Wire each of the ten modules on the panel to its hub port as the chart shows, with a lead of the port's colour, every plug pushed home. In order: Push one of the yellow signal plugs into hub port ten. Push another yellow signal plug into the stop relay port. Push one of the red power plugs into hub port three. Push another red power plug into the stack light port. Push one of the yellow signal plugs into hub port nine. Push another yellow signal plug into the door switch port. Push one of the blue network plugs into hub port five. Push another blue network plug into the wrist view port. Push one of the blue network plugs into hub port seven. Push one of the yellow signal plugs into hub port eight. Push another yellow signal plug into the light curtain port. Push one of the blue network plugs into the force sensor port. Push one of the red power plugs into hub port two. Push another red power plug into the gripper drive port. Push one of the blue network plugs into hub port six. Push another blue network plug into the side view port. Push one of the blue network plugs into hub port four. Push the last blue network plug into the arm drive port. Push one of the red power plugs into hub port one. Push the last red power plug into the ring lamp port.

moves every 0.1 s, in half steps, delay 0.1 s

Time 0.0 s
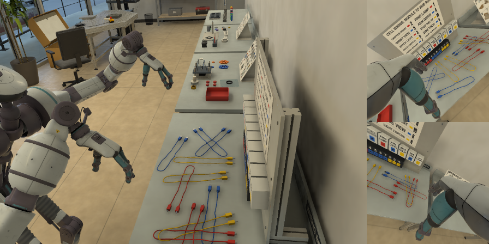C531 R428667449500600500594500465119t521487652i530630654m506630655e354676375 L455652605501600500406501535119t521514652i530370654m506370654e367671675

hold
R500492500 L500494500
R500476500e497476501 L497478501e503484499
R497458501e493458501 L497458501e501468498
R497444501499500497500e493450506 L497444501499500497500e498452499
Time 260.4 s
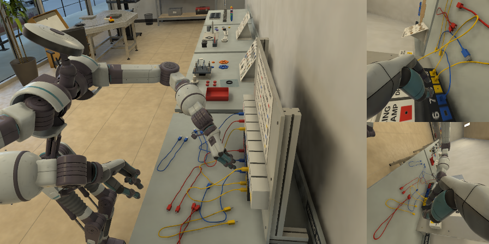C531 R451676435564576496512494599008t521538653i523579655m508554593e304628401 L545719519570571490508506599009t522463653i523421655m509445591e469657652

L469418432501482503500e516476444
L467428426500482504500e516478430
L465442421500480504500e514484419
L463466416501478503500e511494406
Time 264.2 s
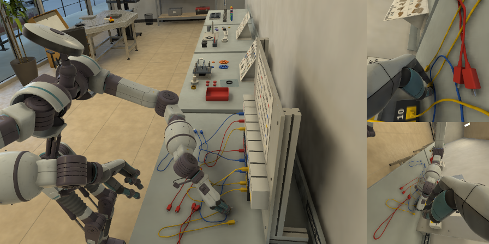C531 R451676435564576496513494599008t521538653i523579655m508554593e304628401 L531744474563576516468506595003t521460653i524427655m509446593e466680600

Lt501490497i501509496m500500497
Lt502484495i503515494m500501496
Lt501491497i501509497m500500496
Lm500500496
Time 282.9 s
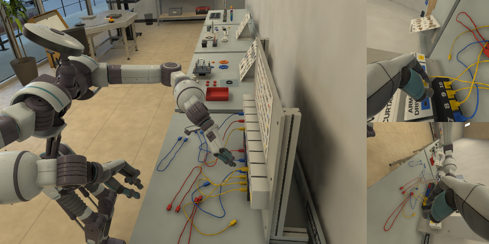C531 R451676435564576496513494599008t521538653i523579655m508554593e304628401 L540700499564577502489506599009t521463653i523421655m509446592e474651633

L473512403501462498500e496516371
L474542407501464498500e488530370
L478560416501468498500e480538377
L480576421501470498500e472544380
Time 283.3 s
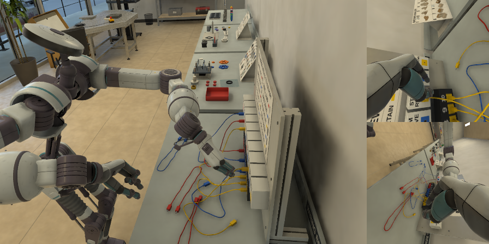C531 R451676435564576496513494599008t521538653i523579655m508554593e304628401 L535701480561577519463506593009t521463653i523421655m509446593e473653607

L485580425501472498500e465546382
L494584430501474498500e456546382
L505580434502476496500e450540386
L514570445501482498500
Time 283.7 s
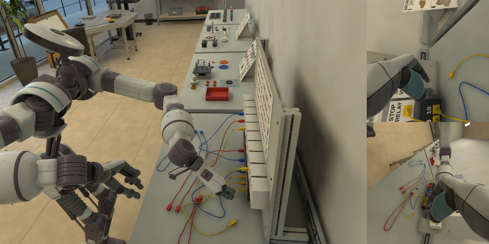C531 R451676435564577496513494599008t521538653i523579655m508554593e305628401 L533717465555577532444506583009t521463653i523421655m509446593e466662581

L516558459501486498500
L514538478
L507526490499498497500
hold
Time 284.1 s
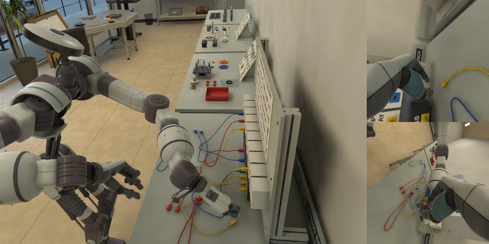C531 R451676435564576496513494599008t521538653i523579655m508554593e304628401 L535729456551577538435506576009t521463653i523421655m509446593e457668563

L502506501
hold
hold
hold
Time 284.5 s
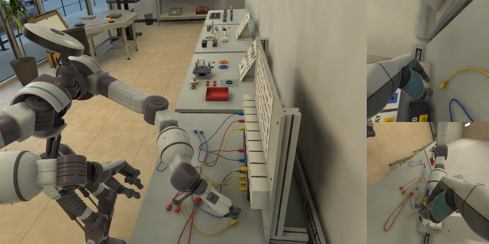C531 R451676435564576496513494599008t521538653i523579655m508554593e304628401 L536730456552576538435507576009t521463653i523421655m509446593e456669563

hold
hold
L500506500
L500514500501500503500
L500528500
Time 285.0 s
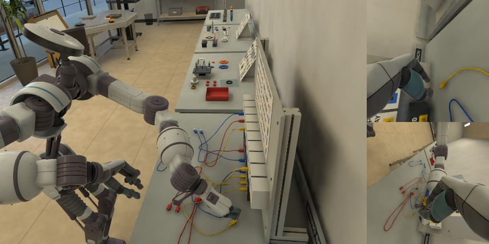C531 R451676435564576496513494599008t521538653i523579655m508554593e304628401 L536731456552576538435507576009t521463653i523421655m509446593e456669563

L499536497
L498542495
L498538495e481534489
L499532497
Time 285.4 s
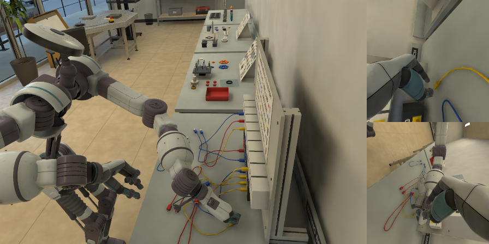C531 R451676435564576496513494599008t521538653i523579655m508554593e304628401 L536738455551577539435505576009t521463653i523421655m509446593e454673560

L500526500
L502516501
L500510500
hold
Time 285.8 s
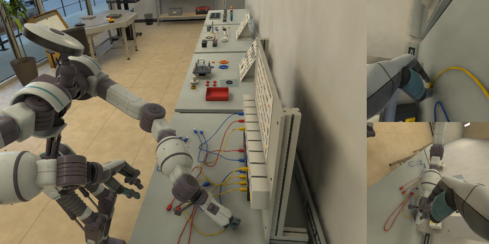C531 R451676435564576496513494599008t521538653i523579655m508554593e304628401 L536744455551577539435505576009t521463653i523421655m509446593e451678559

hold
Lt500499500i500503500
Lt500496500i501506500
Li501506500
Lt500496500i501506500
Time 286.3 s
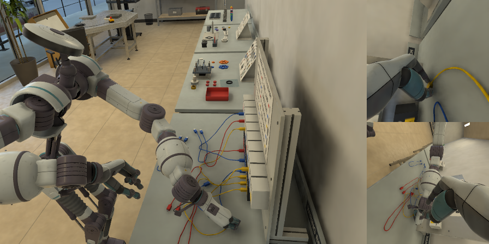C531 R451676435564576496513494599008t521538653i523579655m508554593e304628401 L536744455551577538435506576007t521462653i523422655m509446593e451678559

Lt500496500
Lt501497499i501506498
Lt501488496i502513495m500500497
L500502500t502480493i503520492m500501496
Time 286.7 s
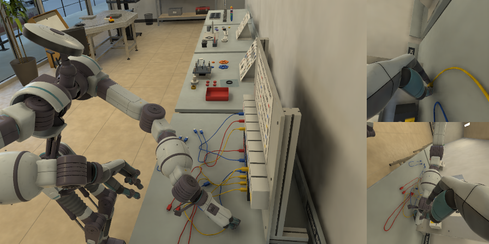C531 R451676435564576496513494599008t521538653i523579655m508554593e304628401 L536744455551577538435506576002t521459653i524427656m509446593e451678559

Lt502479493i503521492m500501496
Lt503479493i504521492m500500496
Lm500500496
Lm500500496
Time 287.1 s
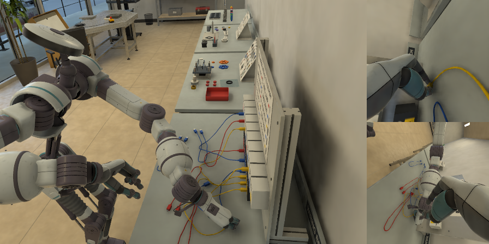C531 R451676435564576496513494599008t521538653i523579655m508554593e304628401 L536744455551577538435506576000t521458653i524429655m509447589e451678559

Lm500500496
L500500500
L500496500500500500500m500500496
L497488501
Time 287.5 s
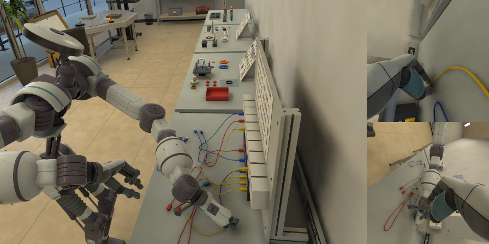C531 R451676435564576496513494599008t521538653i523579655m508554593e304628401 L536744455551577538435506576000t521458653i525429655m509446583e451678559

L493470501500504500500
L486452502500508500500t504479493m500498499
L479436504500518500500
L476426505500526500500e544468563
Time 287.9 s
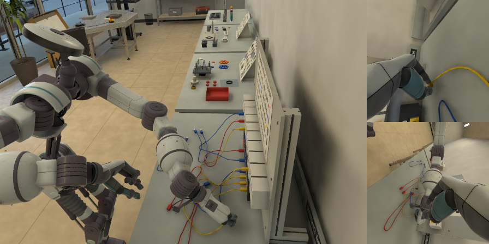C531 R451676435564576497512494599008t521538653i523579655m508554593e304628401 L534738455553577537437506578000t521458653i526429655m509446580e454676563

L483418503500536500500e547458571
L489418500499544502500e543456572
L496420500501550503500e539454570
L500420500501554503500e534450566
